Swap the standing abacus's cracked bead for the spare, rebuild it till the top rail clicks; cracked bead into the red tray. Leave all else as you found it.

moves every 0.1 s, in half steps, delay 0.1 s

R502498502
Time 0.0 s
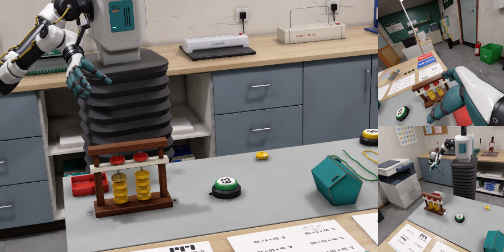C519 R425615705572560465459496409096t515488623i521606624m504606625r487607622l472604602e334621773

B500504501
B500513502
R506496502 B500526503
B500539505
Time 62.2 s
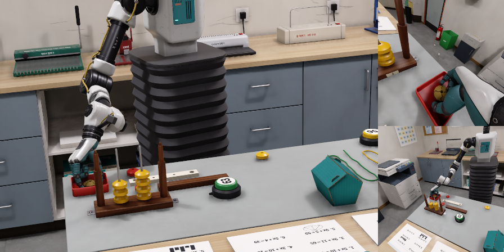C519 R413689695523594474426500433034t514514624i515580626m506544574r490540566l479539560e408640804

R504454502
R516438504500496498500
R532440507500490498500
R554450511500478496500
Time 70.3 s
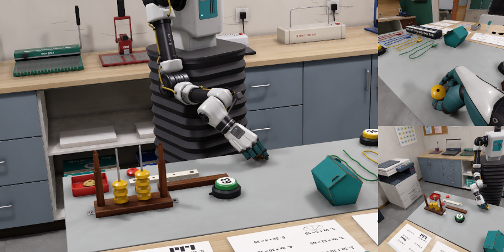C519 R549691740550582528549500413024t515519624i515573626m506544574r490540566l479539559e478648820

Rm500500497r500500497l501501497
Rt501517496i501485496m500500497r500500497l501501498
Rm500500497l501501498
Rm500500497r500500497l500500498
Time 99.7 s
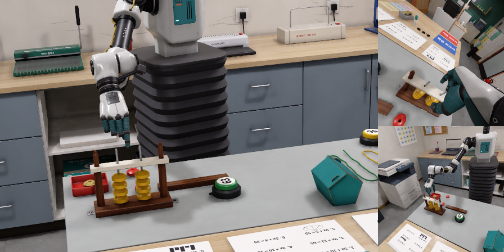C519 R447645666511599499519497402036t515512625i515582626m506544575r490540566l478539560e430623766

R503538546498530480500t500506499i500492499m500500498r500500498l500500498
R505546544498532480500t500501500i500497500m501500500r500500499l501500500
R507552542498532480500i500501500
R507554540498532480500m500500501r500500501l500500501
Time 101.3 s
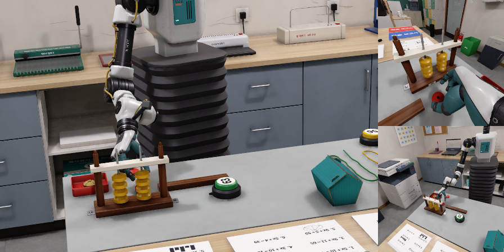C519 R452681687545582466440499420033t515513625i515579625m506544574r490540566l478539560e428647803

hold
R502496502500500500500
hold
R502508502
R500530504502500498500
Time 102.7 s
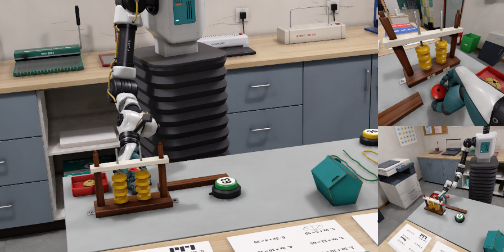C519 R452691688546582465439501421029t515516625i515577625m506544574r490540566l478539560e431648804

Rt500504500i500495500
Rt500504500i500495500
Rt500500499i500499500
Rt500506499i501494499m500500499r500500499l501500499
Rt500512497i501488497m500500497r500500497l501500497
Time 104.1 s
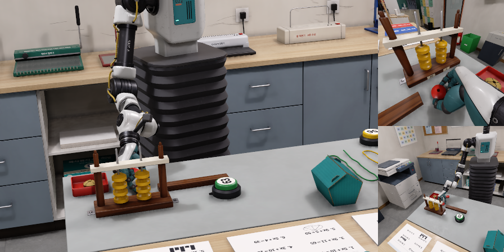C519 R452691688546582465439501421022t515521624i514572625m506544567r490540559l479539554e431648804

R502452500
R502434496500502500500m500501498r500501499l500501499
R504426490500506500500
R506422482498516500500
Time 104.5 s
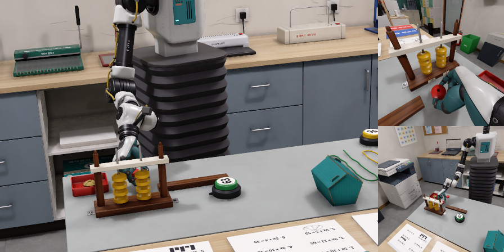C519 R452683687546582465439501421022t516521624i514572625m506544564r490541557l478540552e429647803

R507418474498526500500t501515497r499501499l500501499
R509418468498534498500
R511414462498536498500
R511414462498536500500
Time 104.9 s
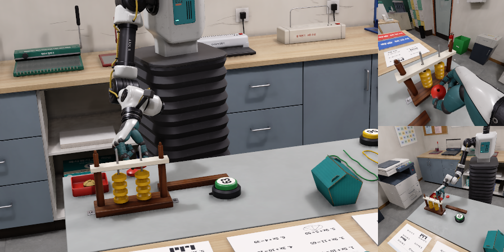C519 R453668682540581458427500432022t516521624i514572625m506545563r490542556l478541551e434646797

R511414462500534500500
R509418464500534500500
R509422466498532498500
R507438476498524500500
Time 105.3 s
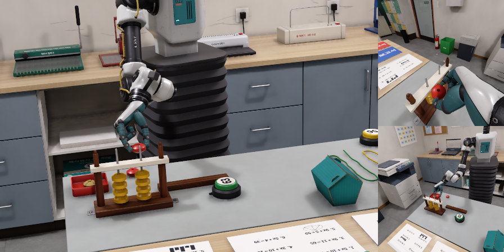C519 R454652674529581449413501451022t516521624i514572625m506545563r490542556l478542551e446641785

R506454484498516500500
R504474492500510500500
hold
Rt500515497i503484496r500501500
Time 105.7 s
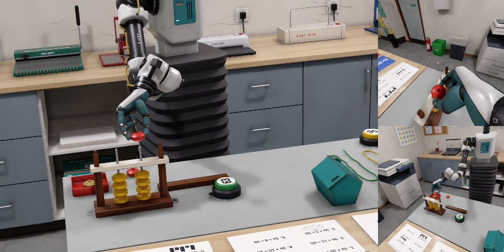C519 R455642669523580444407501463022t516521624i514572625m506545563r490542556l478542551e452635778

hold
hold
R506498486500498504500
R511498470500498508500
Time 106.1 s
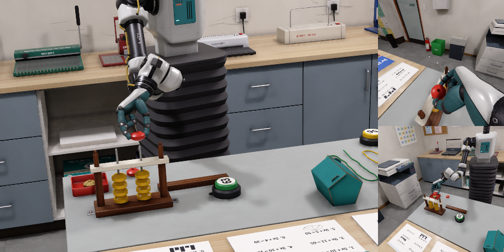C519 R455642669522580445407501464022t515521624i516572625m506545563r490543556l478542551e453635778

R513498468500500508500
R510502480
R504510494
R500518500
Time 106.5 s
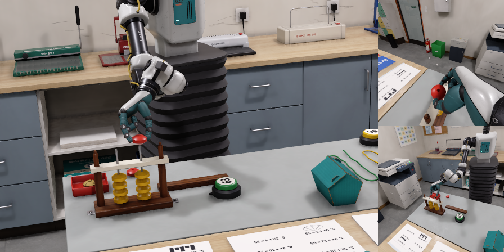C519 R457643663519581445407497463022t515521624i516572625m506545563r490543556l478542551e456631774

R500528504
R500532502
R502534502
R502532502
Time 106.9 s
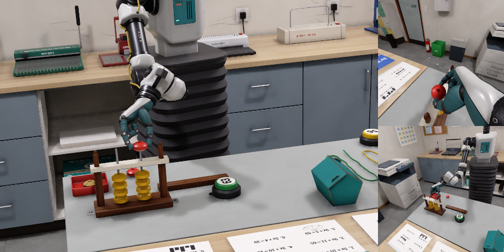C519 R456649663519581445407497463022t515521624i516572625m506545563r490543556l478542551e455632775

R500526504
R500520504t502512498i501489498
Rt500504499i500496499
Rt500499500i500501500
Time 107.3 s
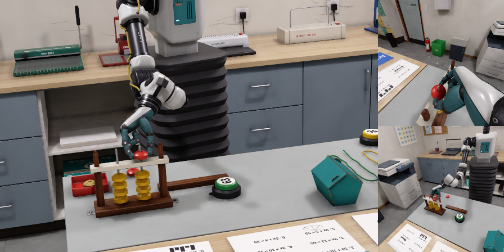C519 R456655663519581445407497463023t515521624i516572625m506545563r490543556l478542551e455634776

R502496502t499497500i500503500
Rt500495500i501505500
Rt500494500i500507500m500499505r500499502l500499504
Ri500504500m500498507r500498506l500499503
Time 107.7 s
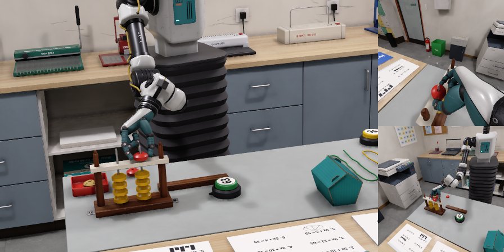C519 R456656663519581445407497463028t514518624i516576625m506545563r490543556l478542551e455634776

Rt500498500i499502500m500499507r500499504l501498506
Rm500500506l501499503
Rt501500500r500500502l500500503
Rl500500502
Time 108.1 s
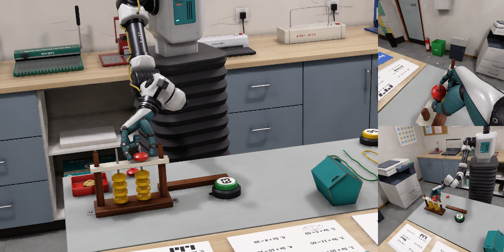C519 R456656663519581445407497463033t514513624i515580625m506543571r490541561l478539556e455634776

Rm500500501r500500502
Rr500500502l501500501
Rr500500502l501500501
R498492508r500500502
R496484516
R493476526r500499501l500500501
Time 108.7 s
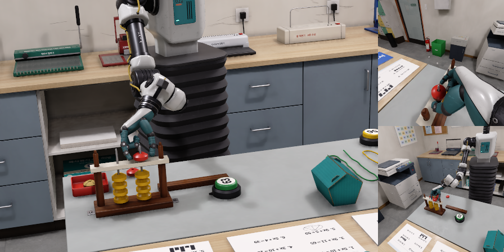C519 R456656663519581445407497463033t515513624i515580625m506543574r490541565l479539559e455634777

R491470534r500499501
R485476550502496500500
R480488570502490500500
R476512587502482500500
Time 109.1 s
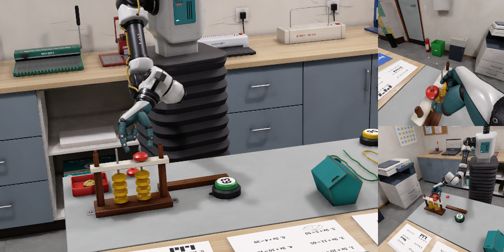C519 R455651669520581445407497463033t515513624i515580625m506543574r490540566l479539560e452637781

R474538593500474500500
R474558593500470500500
R474566595502468498500
R476564591502468498500
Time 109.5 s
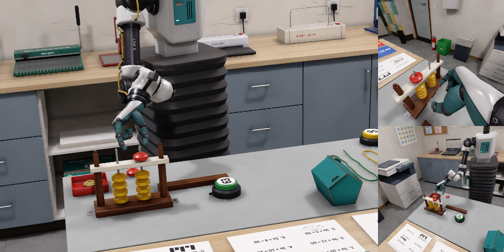C519 R450658687528582450414497448033t515513624i515580625m506543574r490540566l479539560e439647798

R476564591502468498500
R476564589502470500500
R478564587502470500500
R480556576502474498500
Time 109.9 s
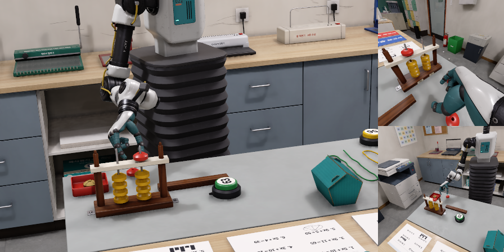C519 R446671706539582458428499431033t515513624i515580625m506543574r490540566l479539560e421648819

R485542558502480498500
R491526538500486498500
hold
hold
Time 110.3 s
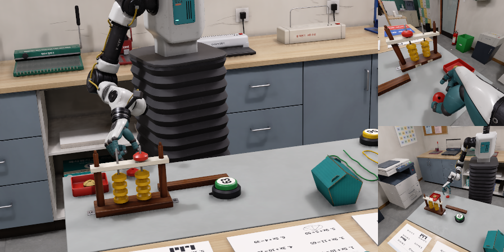C519 R443681718545582465439500421033t515513624i515580625m506543574r490540566l479539560e408644831

hold
hold
R502498500
hold
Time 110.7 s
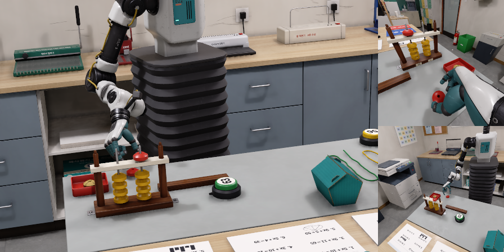C519 R443681719546582465439500420033t515513624i515580625m506543574r490540566l479539560e408644831

R502500500
R502500498
hold
R504498498
hold
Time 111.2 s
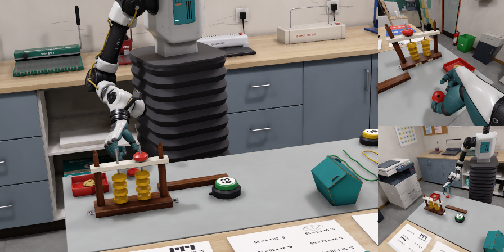C519 R443682719546582465439500421033t515513624i515580625m506543574r490540566l479539560e408644831

hold
R502520502
R502542504500500502500
R502550504
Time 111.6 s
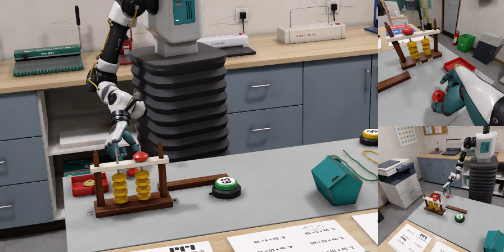C519 R443684719546582465439500421033t515513624i515580625m506543574r490540566l479539560e409644831

R502538502
R502522500
hold
hold
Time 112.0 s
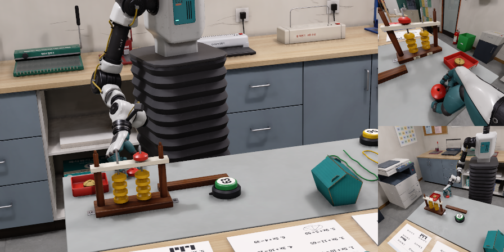C519 R443691719545582465439500420033t515513624i515580625m506543574r490540566l479539560e412646833

Rt500505500i500495500
hold
Rt500505500i500495500
Rt500504500i500495500
Rt500504500i500495500
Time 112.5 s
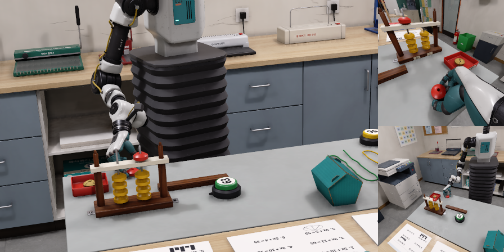C519 R443691719545582465439500420026t515518624i515575625m506543574r490540566l479539560e412646832

Rt500504500i500498500
Rt500504499i501495499l500500499
Rt500510498i501489498m500500497r500500497l500500497
Rt501515497i502484496l501500497
Rm500500497r500500497
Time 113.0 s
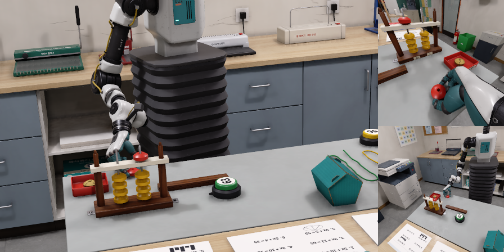C519 R443691719545582465439500420022t515520624i515572625m506543572r490540564l478539558e412646832

Rt501516497i502484497m500500497r500500497l501501498
Ri501485497m500500497l501500498
Rm500500497r500500497l500500498
Rm500500497r500500497l500500498
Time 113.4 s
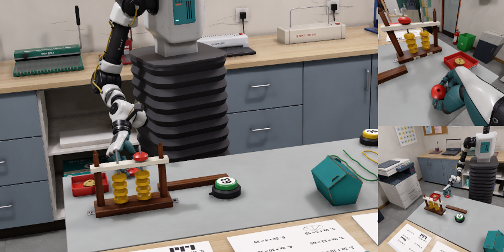C519 R443691719545582465439500420022t515520624i515571625m506543568r490540561l479540555e412646832

R502486500
R502466500m500500497r500501497l500501498
R502444492500502500500
R501430478500506500500
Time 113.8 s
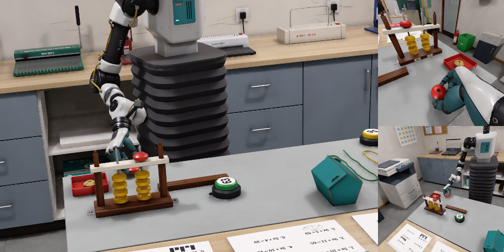C519 R443687719545582465439500421022t515520624i514571625m506543565r490540558l479541553e411645832

R501424456500514500500m500501499r500501499l500501499
R500426432500524500500
R500428416498528500500
R502432410498530500500m500501499r499502499l500500499
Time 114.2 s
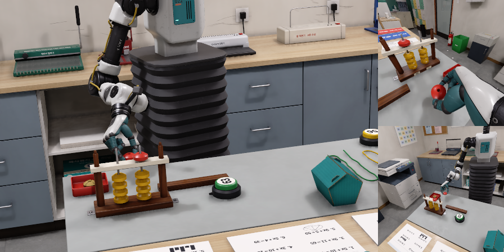C519 R442673709541582460430500428022t515520624i514571625m506544563r490541557l478542552e411645824

R500434408498530500500
R500434410498530498500
R498432410498530500500
R500432412498530500500
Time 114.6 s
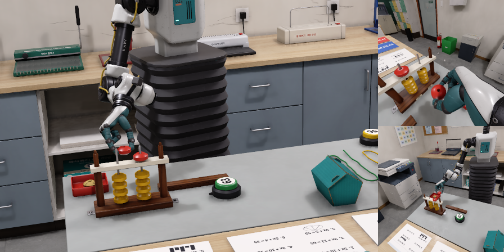C519 R441660690533581451417500444023t515520624i514571625m506545562r490543556l478542551e423646805

R500432412498530500500
R500436416498528500500
R500442426498526500500
R501456444498520500500
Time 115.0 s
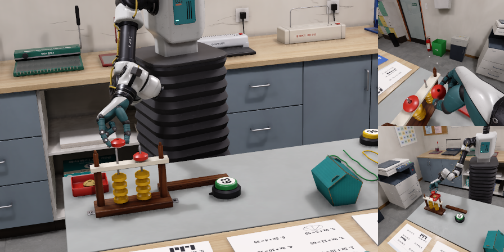C519 R440648672523580445408499461023t515520624i514571625m506545562r490543556l478542551e436640785

R499470466500512500500
hold
R500492500
R502498504498500500500
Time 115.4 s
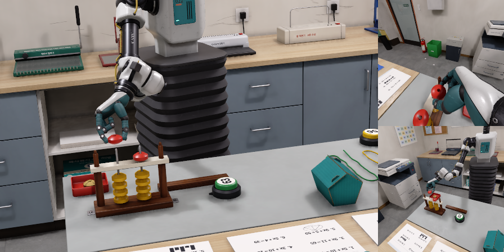C519 R439643665519580444405500468023t515520624i514571625m506545562r490543556l478542551e442634775

hold
hold
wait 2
R500494504
hold
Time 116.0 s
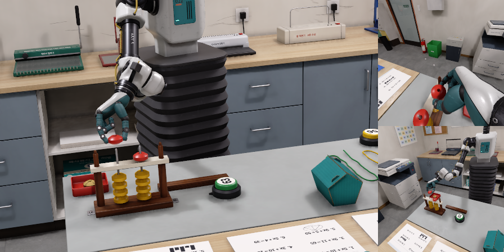C519 R439643665519580443405500468023t515520624i514571625m506545562r490543556l478542551e442634776

R500494504
hold
hold
R504494490502500502500
R505494478504500504500
